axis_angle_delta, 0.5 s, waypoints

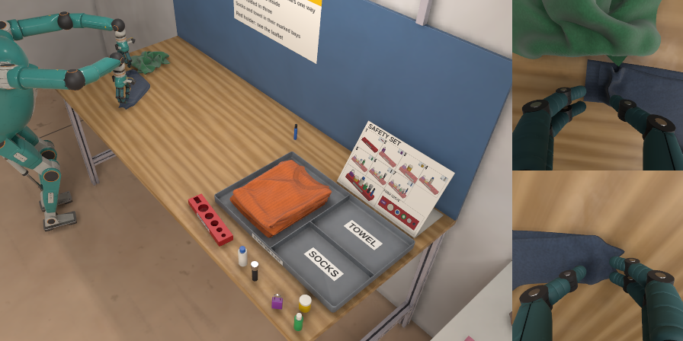R 560 -226 41, 0 1 -100, -62 -78 -1, 30, tips 0 -24 145, 12 23 146, -12 23 147. L 646 84 68, 1 1 -100, 30 -95 -1, 30, tips 0 24 146, 12 -23 147, -12 -23 147. Base. Camera 300 -2466 1488, 30 67 -68, 91 -42 -1

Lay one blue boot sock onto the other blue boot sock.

right position: -0.2 -0.3 2.2; rotation: 0.37 0.93 -0.04 0.4; gripper: 3.0; thumb: 0.0 0.0 0.0; index: 0.0 -0.1 0.0; middle: 0.0 0.1 0.0
left position: -2.5 0.1 4.2; rotation: 0.07 0.96 -0.27 0.2; gripper: 3.1; thumb: 0.0 0.0 0.0; index: 0.0 0.0 0.0; middle: 0.0 0.0 0.0
base: 0.0 0.0 0.0
